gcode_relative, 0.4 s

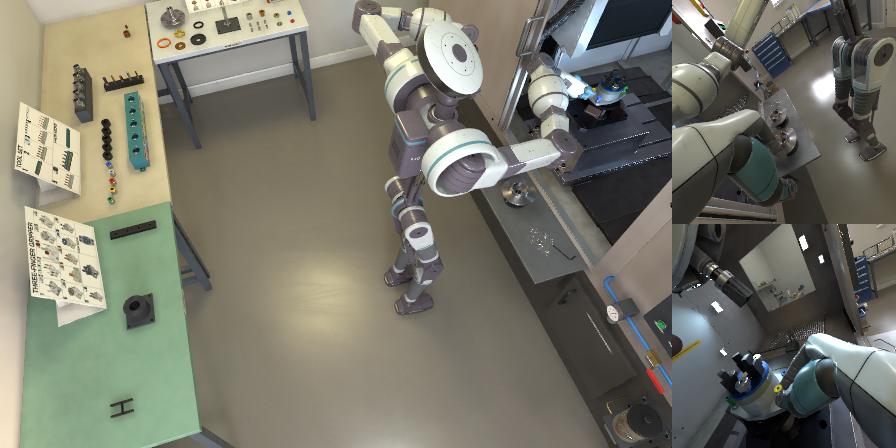R 805 183 295, 86 1 -51, 1 -100 0, 0, tips 22 49 153, 24 76 155, 9 56 79. L 372 419 214, 5 1 -100, -6 100 1, 19, tips 22 -31 153, 23 -85 155, 9 -55 93. Base. Camera -615 -1071 1805, 11 52 -84, 96 -28 -5

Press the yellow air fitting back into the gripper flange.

T1 G91 G1 X-0.2 Y-0.3 Z-1.0
T2 G91 G1 X0.0 Y0.0 Z0.0 A0.0 B0.0 C0.0 S19.0
